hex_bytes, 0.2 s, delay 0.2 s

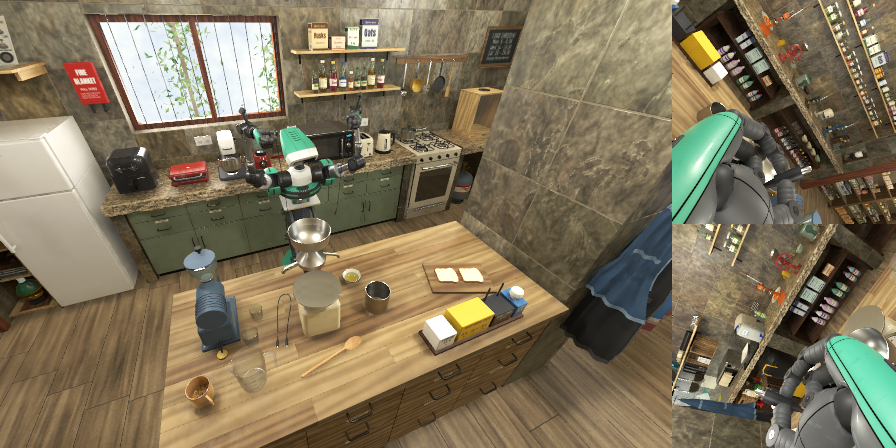R -267 434 1295, 100 -5 -7, -6 29 -96, 0, tips 18 35 106, 19 56 108, 7 45 63, -10 44 56, -23 42 51. L 60 437 1559, -69 -4 -72, -68 -29 67, 1, tips 18 -35 106, 20 -56 108, 6 -46 63, -10 -44 56, -23 -42 51. Base. Camera 1155, 0 58 81, 100 0 0

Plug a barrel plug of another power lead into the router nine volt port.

800800800800800800FFF800800800800800800800800800800800800800800800800800800800800800FFF80080080080080080080080080080080080080080080080C578805
